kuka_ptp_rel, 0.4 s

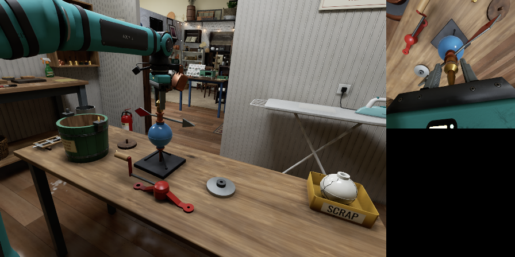R joints -25 -1 93 0 88 37, 590 250 282, 0 0 -100, 20 98 0, 46. Camera 206 -389 471, 62 69 -36, 76 -65 5

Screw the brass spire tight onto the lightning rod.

PTP_REL {A1 -0.04, A2 0.11, A3 -0.10, A4 -0.15, A5 0.18, A6 -47.45}
